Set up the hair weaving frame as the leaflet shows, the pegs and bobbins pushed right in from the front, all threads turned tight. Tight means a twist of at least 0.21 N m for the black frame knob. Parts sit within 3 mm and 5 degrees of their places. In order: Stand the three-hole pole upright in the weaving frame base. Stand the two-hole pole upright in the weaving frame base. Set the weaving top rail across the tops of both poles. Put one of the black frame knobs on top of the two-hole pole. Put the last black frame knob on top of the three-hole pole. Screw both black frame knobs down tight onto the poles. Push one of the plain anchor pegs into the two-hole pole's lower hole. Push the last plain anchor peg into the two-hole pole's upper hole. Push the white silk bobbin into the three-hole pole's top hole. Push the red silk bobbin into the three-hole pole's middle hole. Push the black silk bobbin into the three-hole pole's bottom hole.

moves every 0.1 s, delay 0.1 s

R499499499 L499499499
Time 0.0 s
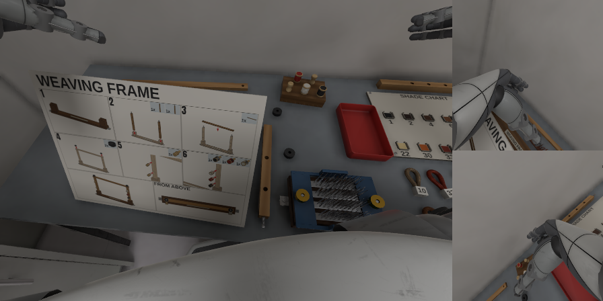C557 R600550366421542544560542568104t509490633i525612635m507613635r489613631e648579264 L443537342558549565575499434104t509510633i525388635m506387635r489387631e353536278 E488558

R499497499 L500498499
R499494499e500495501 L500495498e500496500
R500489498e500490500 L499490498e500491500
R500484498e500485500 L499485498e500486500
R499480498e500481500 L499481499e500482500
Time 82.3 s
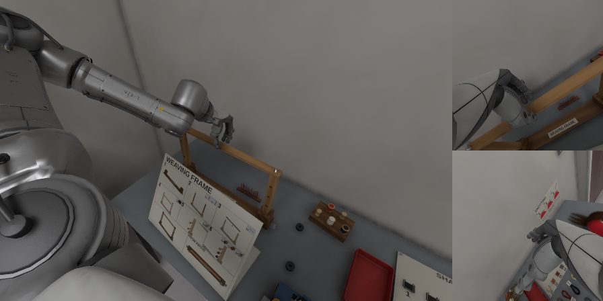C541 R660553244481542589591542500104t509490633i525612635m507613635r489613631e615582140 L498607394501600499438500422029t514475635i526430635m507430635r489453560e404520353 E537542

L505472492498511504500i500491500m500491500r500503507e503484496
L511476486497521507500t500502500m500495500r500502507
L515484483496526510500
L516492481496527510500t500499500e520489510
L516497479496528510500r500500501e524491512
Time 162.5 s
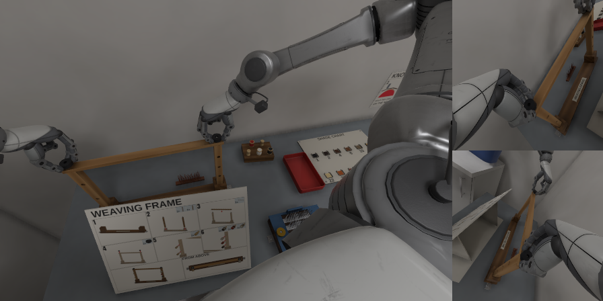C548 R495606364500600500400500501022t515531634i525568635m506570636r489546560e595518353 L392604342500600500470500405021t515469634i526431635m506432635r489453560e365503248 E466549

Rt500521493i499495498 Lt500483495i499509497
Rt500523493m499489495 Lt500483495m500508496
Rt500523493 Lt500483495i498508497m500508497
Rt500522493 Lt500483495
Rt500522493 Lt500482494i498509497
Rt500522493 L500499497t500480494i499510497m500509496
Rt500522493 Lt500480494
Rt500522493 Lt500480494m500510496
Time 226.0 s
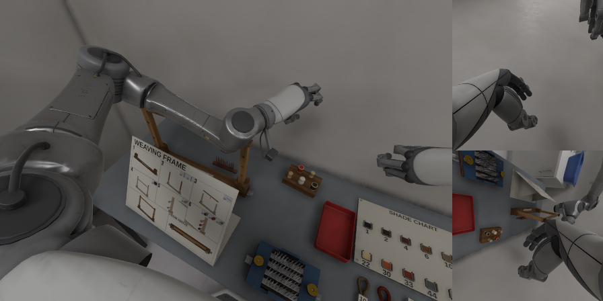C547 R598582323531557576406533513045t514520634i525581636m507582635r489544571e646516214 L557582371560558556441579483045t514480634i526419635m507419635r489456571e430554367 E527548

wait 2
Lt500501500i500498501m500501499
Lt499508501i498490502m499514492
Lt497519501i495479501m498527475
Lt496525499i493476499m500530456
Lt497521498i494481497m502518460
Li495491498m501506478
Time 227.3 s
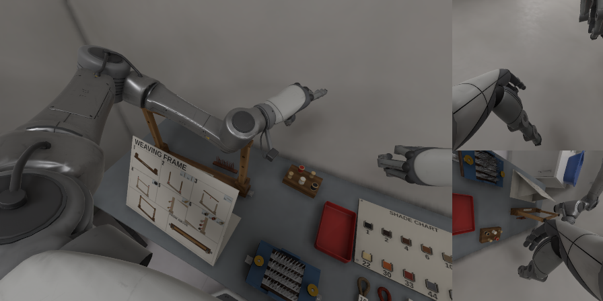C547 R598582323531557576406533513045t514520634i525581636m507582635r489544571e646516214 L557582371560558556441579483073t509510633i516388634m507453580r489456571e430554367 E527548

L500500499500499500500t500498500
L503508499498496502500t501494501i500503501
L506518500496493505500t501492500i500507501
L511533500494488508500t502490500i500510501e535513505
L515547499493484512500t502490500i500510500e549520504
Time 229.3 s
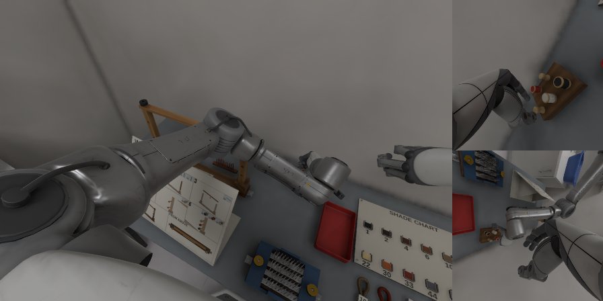C547 R597582323531557576406533513045t514520634i525581636m507582635r489544571e646516214 L573660374459587529442500419016t515473634i516427635m507453580r489457571e495585350 E527548

L499500500t499504501m500500501r500500501
hold
hold
hold
L496506502
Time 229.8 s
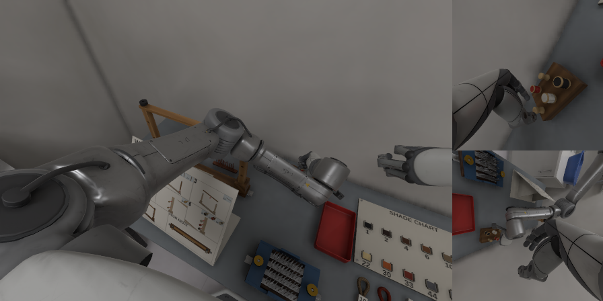C547 R597582323531557576406533513045t514520634i525581636m507582635r489544571e646516214 L573661374460587529442500419018t515473634i517426635m507453580r489457572e495585350 E527548

L494514504499500500500
L492517505
L491516505
L492513503e499505498
L494509503
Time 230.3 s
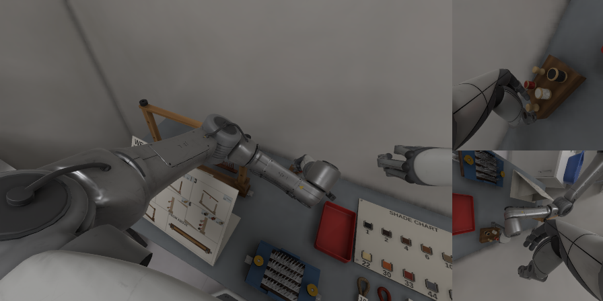C547 R597582323531557576406533513045t514520634i525581636m507582635r489544571e646516214 L570668376459587528442499419018t515473634i517425635m507453580r489457572e493589349 E527548

L497504501
hold
hold
L498499500
L498499500
hold
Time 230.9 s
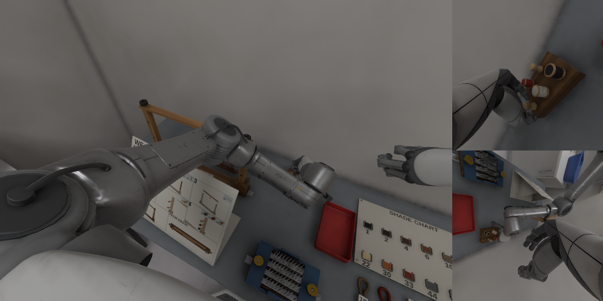C547 R597582323531557576406533513045t514520634i525581636m507582635r489544571e646516214 L570670377459587529442499419018t515473634i517425635m507453580r489457572e493590349 E527548

Lt501496500i500502500
L499500499t501492500i500506500
Lt502490500i500509500
Lt501491500i500511500
Lt501496500i500504500
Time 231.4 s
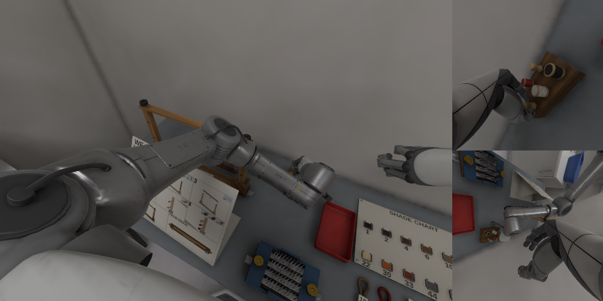C547 R597582323531557576406533513045t514520634i525581636m507582635r489544571e646516214 L570671377459587529442499419006t516465634i517433635m507453580r489457572e493590349 E527548

Lt501497500i501504500
Lt500497499i500503499r500500499
L499498500t500493497i501508497m500500497r500500497
Lt500493497i501508497
Lt500492498i501508498m500500496r500500497
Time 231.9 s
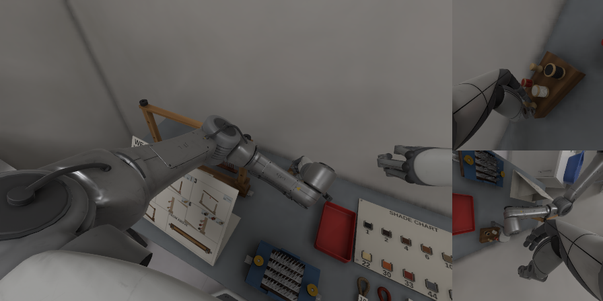C547 R597582323531557576406533513045t514520634i525581636m507582635r489544571e646516214 L570670377459587529442499419001t516462634i517437635m507453578r489457570e493590349 E527548

Lt501491498m500500497r500500497
Lt500492498m500500497r500500497
Lt500492498m500500497r500500497
hold
Lt500492498m500500497r500499497
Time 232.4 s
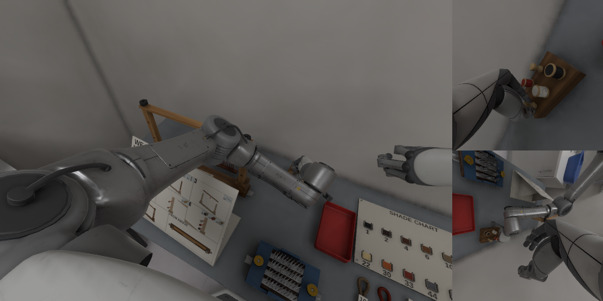C547 R597582323531557576406533513045t514520634i525581636m507582635r489544571e646516214 L570670377459587529442499419001t517462634i517437636m507453574r489457565e493590349 E527548

L498494499
L498486499t500492497m500500497r500499497
L499479500
L499475500t500492497m500500497r500499498
L495469500498497498500e495483511
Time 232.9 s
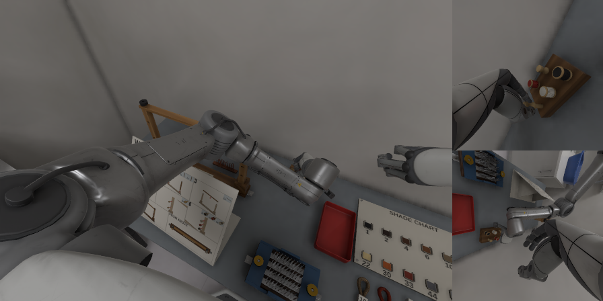C547 R597582323531557576406533513045t514520634i525581636m507582635r489544571e646516214 L570665377460587529442500419001t517461634i517437636m507452570r489456561e492587351 E527548

L490462502495492495500e487480515
L485455503491487491500t500493498m500499499r500498500e479481517
L479451504487482489500e471482518
L476449505485480487500e467484517
L475451505484479486500e466486514
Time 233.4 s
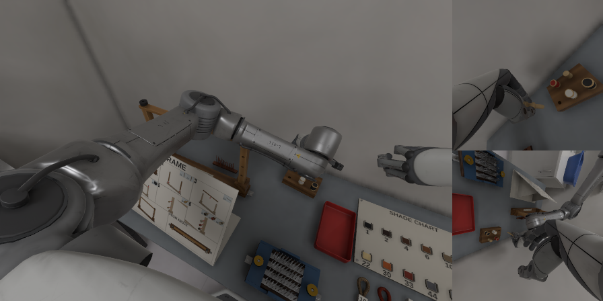C547 R597582323531557576406533513045t514520634i525581636m507582635r489544571e646516214 L563642378469595507460494409001t517462634i517437636m507451568r489453560e481577359 E527548

L473453504484478486500
L471456504485478486500
L469459505485479486500
L466462505485480485500
L462464505485480484500e449496502
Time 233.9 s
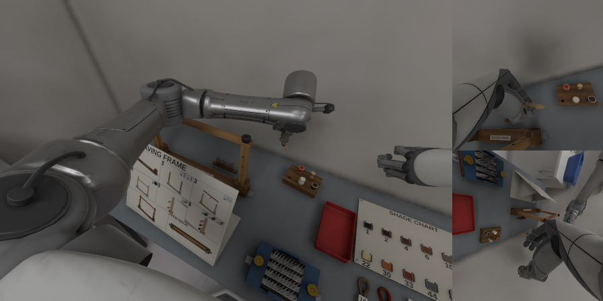C547 R598582323531557576406533513045t514520634i525581636m507582635r489544571e646516214 L550618379500596473493473404001t517462634i517437636m507451568r489453560e460573366 E527548

L457468505485480483500
L453472504486480482500
L449476505487480482500
L445480505487480482500
L442484505487480481500
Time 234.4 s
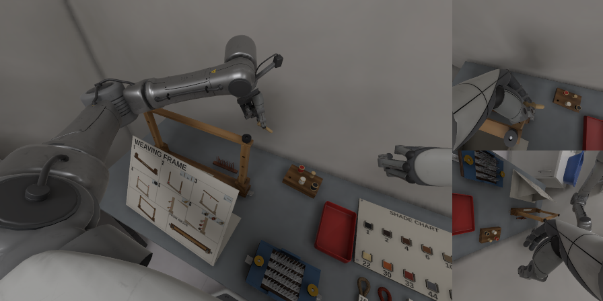C547 R598582323531557576406533513045t514520634i525581636m507582635r489544571e646516214 L528602382543580459514449415001t517462634i517437636m507451568r489453560e428573363 E527548

L439487506488480482500
L437489506488480483500
L437491507488480485500
L437493507489480487500
L439496507489481490500
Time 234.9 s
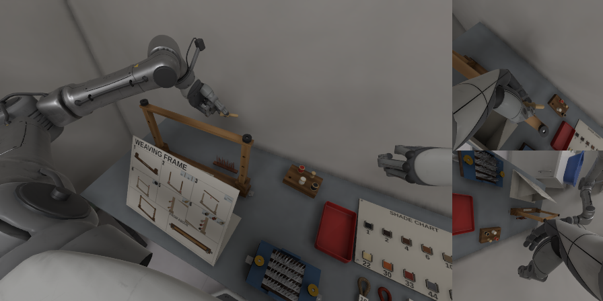C547 R598582323531557576406533513045t514520634i525581636m507582635r489544571e647516214 L500596386577554466522428434001t517462634i517437636m507451568r489453560e390570343 E527548

L441499507490482492500
L443501506491483493500
L444503504492484494500
L444505502493485496500
L442508501495486497500e481505463
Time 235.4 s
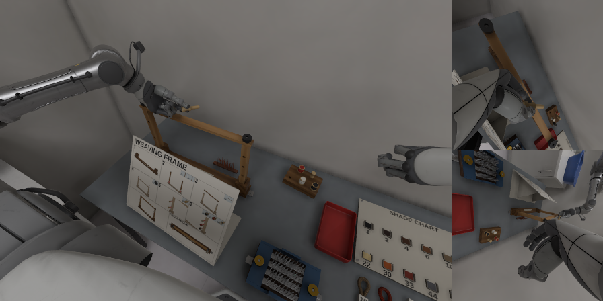C547 R598582324531557576406533513045t514520634i525581636m507582635r489544571e647516214 L465595392593535489528413459001t517462634i517437636m507451568r489453560e368558320 E527548

L441510499496486497500
L441513497496486497500
L443517497497487498500
L447522498499487499500
L454529499500487499500
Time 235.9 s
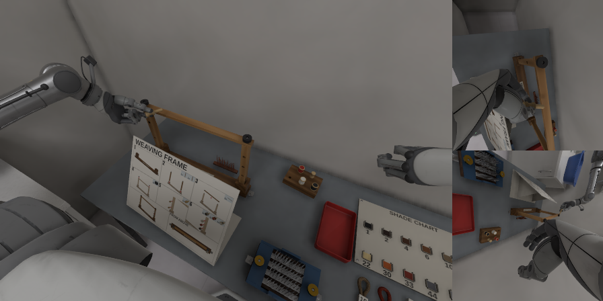C547 R598582324531557576406533513045t514520634i525581636m507582635r489544571e647516215 L437600393595530509532409472001t517462634i517437636m507451568r489453560e359565299 E527548

L463536500500487498500
L472544503500486497500
L481552505501486497500t500493498i501509497
L490555506502487496500
L496555506502487496500
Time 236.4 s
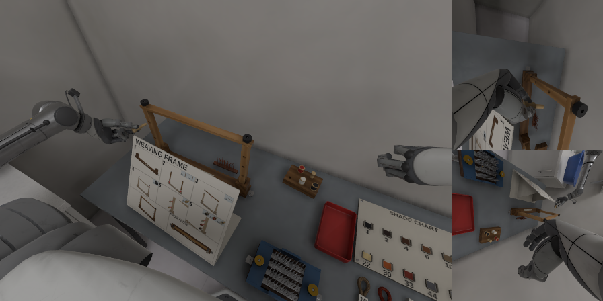C547 R598582324531557576406533513045t514520634i525581636m507582635r489544571e647516215 L418621397591525533533408480001t517462634i517437636m507451568r489453560e358578287 E527548

L501551507502488497500
L503546507501490498500
L503537506501492498500
L504527505501494498500
L504517504501496499500
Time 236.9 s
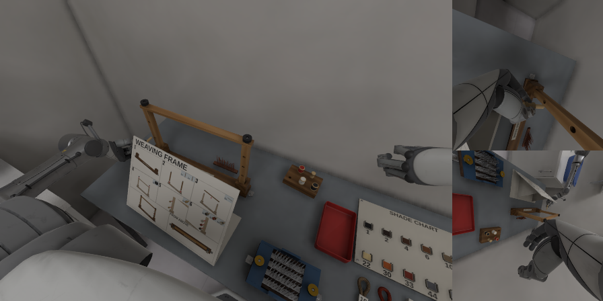C547 R598582324531557576406533513045t514520634i525581636m507582635r489544571e647516215 L416648402584518551530406484001t517462634i517437635m507451568r489453560e366597284 E527548

L503508502500498500500
L501502500
hold
hold
hold
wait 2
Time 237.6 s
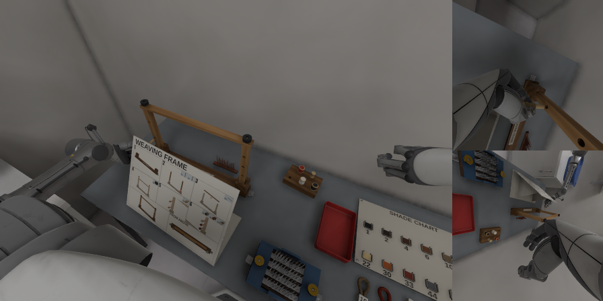C547 R598582324531557576406533513045t514520634i525581636m507582635r489544571e647516215 L417652403583518554530406484001t517462634i517437635m507451568r489453560e368601285 E527548

L502499499
hold
hold
hold
L503498503498499501500
L505497506497498501500
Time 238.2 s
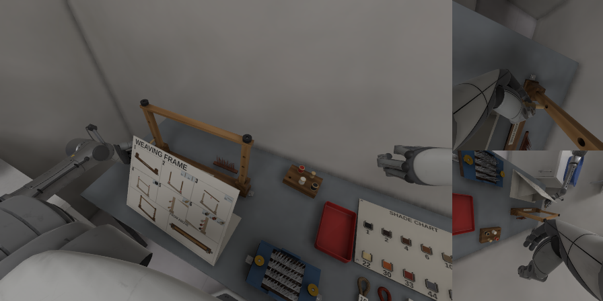C547 R598582324531557576406533513045t514520634i525581636m507582635r489544571e647516215 L417652403582518554530406485001t517462634i517437635m507451568r489453560e369601285 E527548

L505497506498499501500
L503498505
L502498503
L502498502
hold
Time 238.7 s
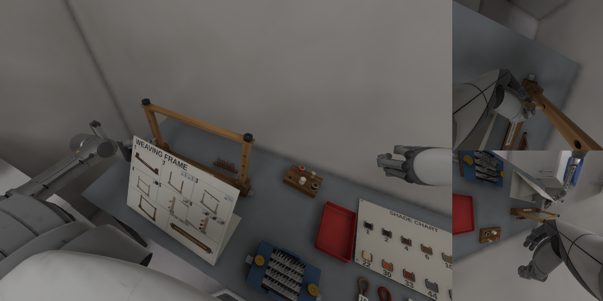C547 R598582324531557576406533513045t514520634i525581636m507582635r489544571e647516215 L419651406581520554532406488001t517462634i517437635m507451568r489453560e370601288 E527548

hold
hold
L502498502500499500500
L502498502499499501500
L503498502499499501500
L503498503
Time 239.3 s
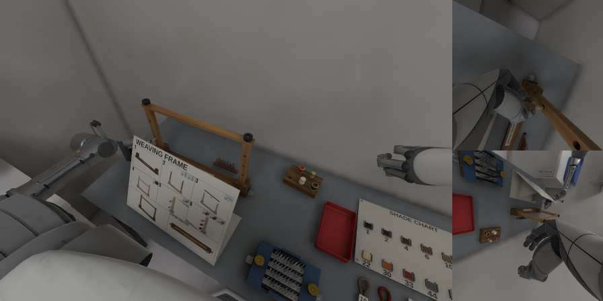C547 R598582324531557576406533513045t514520634i525581636m507582635r489544571e647516215 L419651407581521555532406489001t517462634i517438635m507451568r489453560e370601289 E527548

L504498504
L504498504
L505498505
hold
Lt500495499i501507498
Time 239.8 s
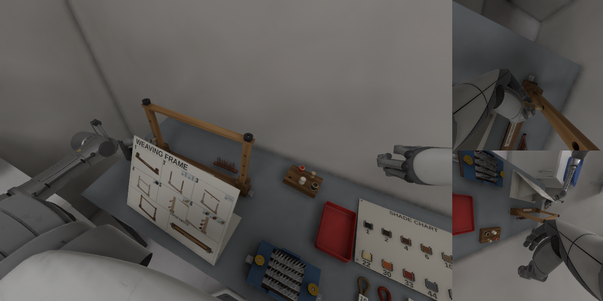C547 R598582324531557576406533513045t514520634i525581636m507582635r489544571e647516216 L419651407580522555533406490001t517462634i517438635m507451568r489453560e370601290 E527548

L506498505t500495499m500500502r500501501
hold
Lt500493498i501506498m500501502r500501502
hold
hold
L503499501
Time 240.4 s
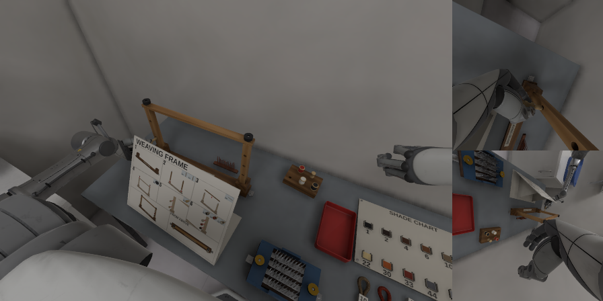C547 R598582324531557576407533513045t514520634i525581636m507582635r489544571e647516216 L419651408580522555533406490001t517461633i517437635m507452570r489454562e370601290 E527548

L501499498
L500499497
L500498498
L500498498500499500500
Lt500492498i501508497m500499499r500500499
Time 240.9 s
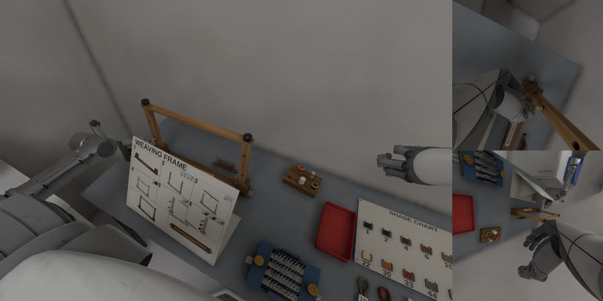C547 R598582324531557576406533513045t514520634i525581636m507582635r489544571e647516215 L418651406580522555533406489001t517461634i517437635m507452570r489454563e369601288 E527548

L500499498500498500500
L500498497501496500500
L500498497501495500500t501492498i501507498m500500499r500499499
L501498497501496499500e501503497
hold
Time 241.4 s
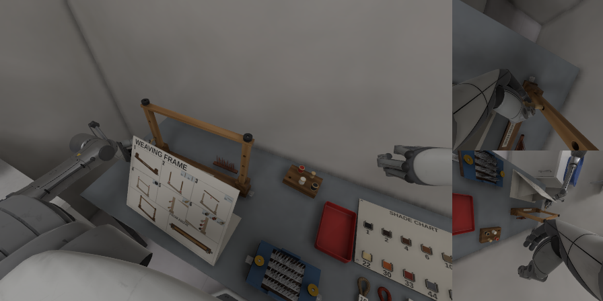C547 R598582324531557576406533513045t514520634i525581636m507582635r489544571e647516215 L418651406577522560534406491001t517462634i517437635m507451569r489454561e370603286 E527548

L500499499500498500500
hold
hold
hold
L502498499
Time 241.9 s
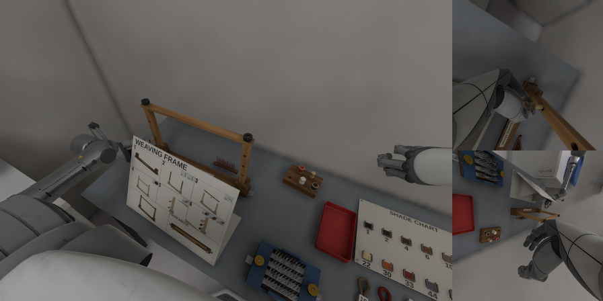C547 R598582324531557576406533513045t514520634i525581636m507582635r489544571e647516215 L418651406575521562533406492001t517461634i517437635m507451568r489453561e370603285 E527548

L503498500
L503499502
L502499502
L501499501
L500499501
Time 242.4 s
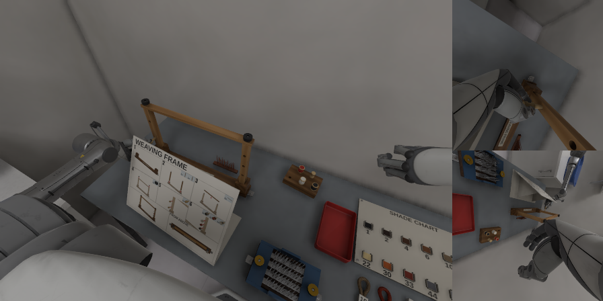C547 R598582324531557576406533513045t514520634i525581636m507582635r489544571e647516215 L419650407576521562533406492001t517461634i517437635m507451568r489453561e371604286 E527548

hold
hold
hold
L503499505
L506499510
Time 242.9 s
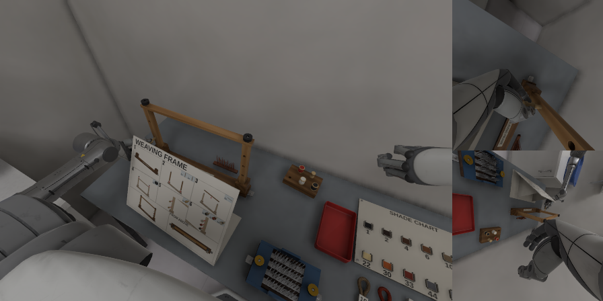C547 R598582324531557576406533513045t514520634i525581636m507582635r489544571e647516215 L419651407575521562533406492001t517461634i517437635m507451568r489453561e371604287 E527548

L507499511
L506499509
L503498506
L501499502
hold
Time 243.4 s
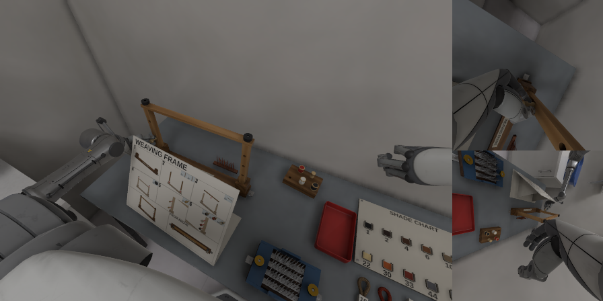C547 R598582324531557576406533513045t514520634i525581636m507582635r489544571e647516214 L422651412576521562533406492001t517461634i517437635m507451568r489453561e373605292 E527548

hold
Lt501494498i501507498
Lt501493498
Lt501492498i501508498
L501498500t501492498
Lt501494498i501506498
Lt500498499i500502499
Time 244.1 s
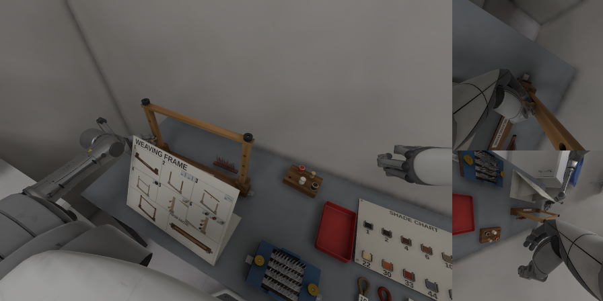C547 R598582324531557576406533513045t514520634i525581636m507582635r489544571e647516215 L422651412576521562533406492001t517461634i517437636m507451568r489453561e373605292 E527548

L500499499t500501500i500500499
Lt500501500i500499500
Lt500501500
Lt500502500i500499500
Lt499504500i499497500
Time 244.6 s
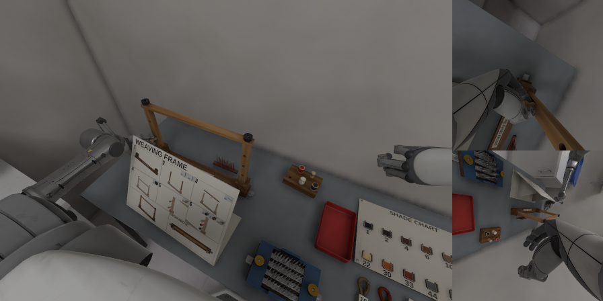C547 R598582324531557576406533513045t514520634i525581636m507582635r489544571e647516215 L422651412576521562533406492003t517462634i517435636m507451568r489453561e373605292 E527548

Lt498509501i499493500m500501503r500501503
Lt498513500i500492500m500502505r500501505
Lt498513500i500494500m500503506r500501506
L500498498t498510500m499500507r500501505
L498499495m499499506r500502505
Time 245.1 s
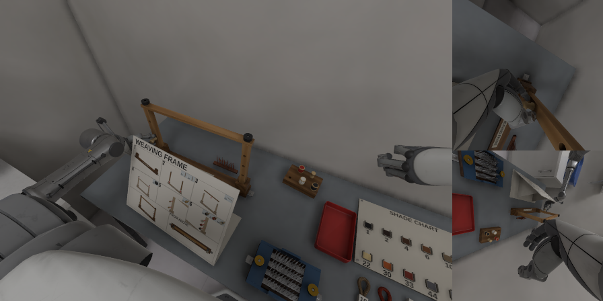C547 R598582324531557576406533513045t514520634i525581636m507582635r489544571e647516215 L422651412575521562533406492016t515472634i516427635m507453572r489454565e373605292 E527548

L496499491t500500501
L495499488t501496500m500500502r500501502
L494499488t501495500
L495499489m500500501
L495499490
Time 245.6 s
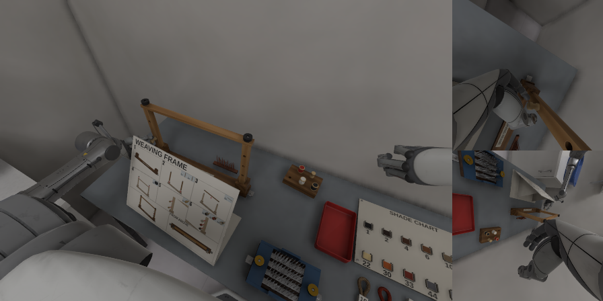C547 R598582324531557576406533513045t514520634i525581636m507582635r489544571e647516215 L419651408575521562533406492020t514475634i516425636m507453579r489457571e372605288 E527548

L497499493t500499500
hold
hold
hold
Lt501497500i500504500
L500499499t501495500i500505500
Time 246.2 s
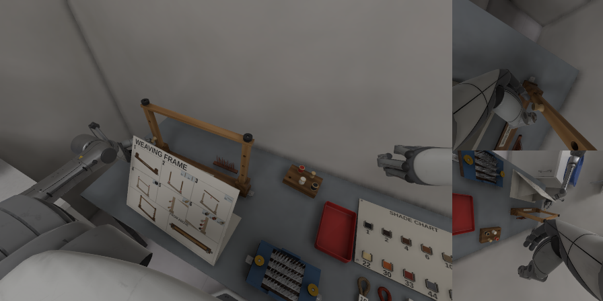C547 R598582324531557576406533513045t514520634i525581636m507582635r489544571e647516215 L418651406575521562533406492018t515474634i516425636m507453580r489457571e371604285 E527548

Li500505500
Lt501496500i500506500
Lt500496500i500506500
Li500506500
Lt501496500i501506500
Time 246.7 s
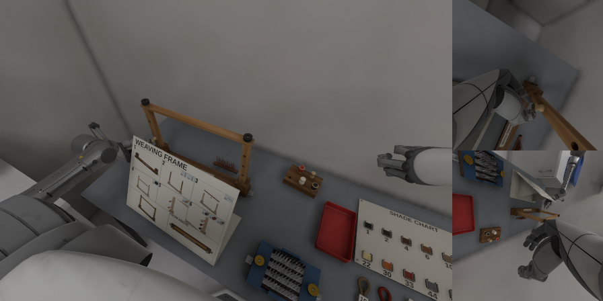C547 R598582324531557576406533513045t514520634i525581636m507582635r489544571e647516215 L418651406575521562533406492007t516467634i517434636m507453580r489457571e371604285 E527548

Lt501496500i501506500
Lt501496500i501506500
Lt501496500i501506499
L501499502t500496500i500505499
L503499505t501496500i500503500
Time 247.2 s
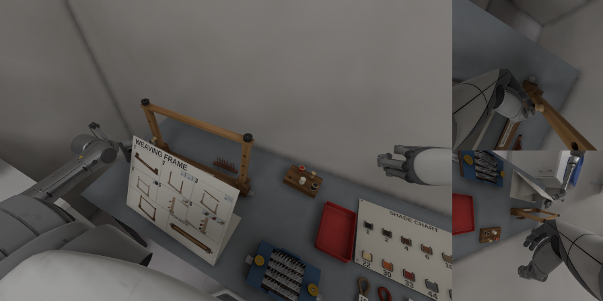C547 R598582324531557576406533513045t514520634i525581636m507582635r489544571e647516215 L418651406575521562533406492000t517461634i518443635m507453580r489457571e371604285 E527548

L503499505t501496500
L502499504t501496500i500499500
L502499503t501495500i500499500
Lt500495498i501506498
L501500500t501491496i502511496m500500497r500500497
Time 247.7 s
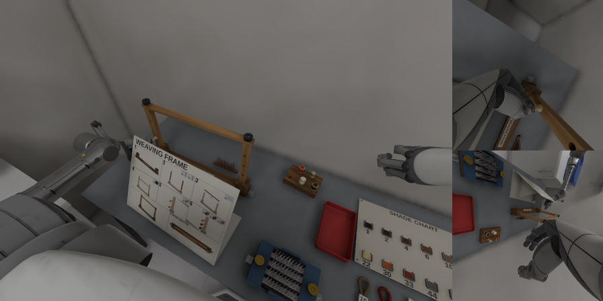C547 R598582324531557576406533513045t514520634i525581636m507582635r489544571e647516215 L419651408576521562533406492000t517457635i518443636m507453580r489457571e372605288 E527548

L499500497t501488495i503515495
L498499494t501489496i502513495m500500496r500500497
L497498492t500492498i501509497m500500497r500500497
Lt501493498m500500497r500500497
L499499497t501491497i502509497m500500497r500500497
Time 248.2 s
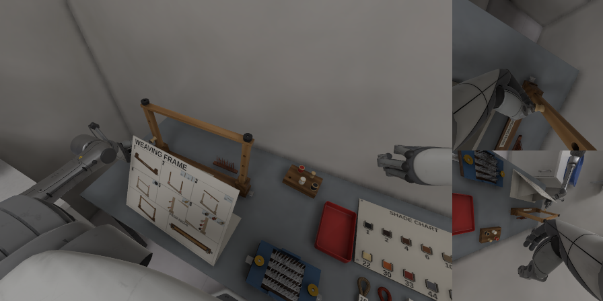C547 R598582324531557576406533513045t514520634i525581636m507582635r489544571e647516215 L418651405575521562533406492000t517457634i518445635m507453575r489456566e371604285 E527548

Lt501490496i502511496m500500497r500499497
L500499499t501488496i502512495m500500497
R501497500 Lt501487496m500500497
R502486503 Lt500494498i500504498m500500501r500500501
R505473507 Lt499507500i499490501m500500506r500501505
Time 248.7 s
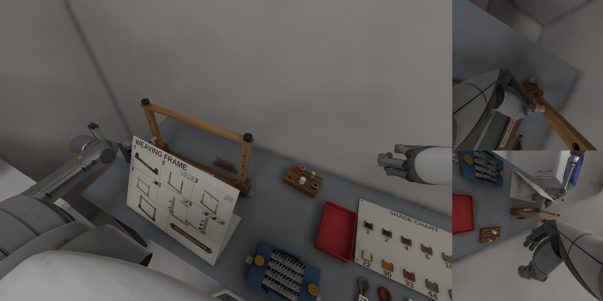C547 R598581324531557576406533513045t514520634i525581636m507582635r489544571e647516214 L418651405575521562533406492000t517457634i519446635m507453570r489456563e370604285 E527548

R508462513 Lt497516500i498481500m500500509r500502507
R510454518 L499499498t497516500i498481500m500500506r500501506
R510452519 L496498495r500500504
R509455518 L491496491m500500501
R508463514 L485494486m500500501
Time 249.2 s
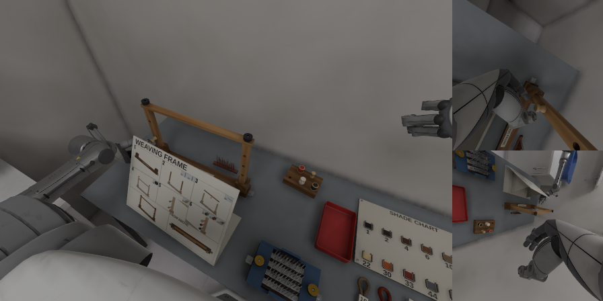C547 R603559333530558576406533513045t514520634i525581636m507582635r489544571e646513216 L416650404575521562533406492018t515473634i516425635m507453579r489457571e370604284 E527548

R506474509 L482490483500502500500e486481488
R503485504 L489475485500510502500
L500458490500519503500
L512448497500525504500
L521444503500528505500
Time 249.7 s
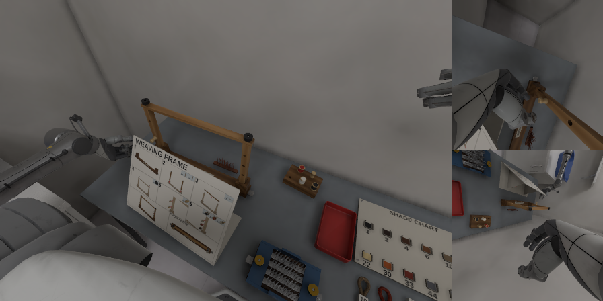C547 R605549337531557576406533513045t514520634i525581636m507582635r489544571e645510220 L411640397583523551534407487019t515474634i516425635m507453580r489457572e362589281 E527548

L526443505500530505500
L529444506500530505500
L533447504501530506500
L538450502503530506500
L543455500505530507500
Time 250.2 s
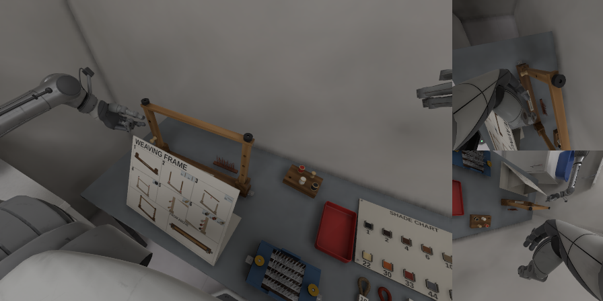C547 R605549337531557576407533513045t514520634i525581636m507582635r489544571e645510219 L426612397595532503532410469019t515474634i516425635m507453580r489457572e360569301 E527548

L548460497506529507500
L552467494507528507500
L554474492509526507500
L556481490510524507500
L558486489511523507500
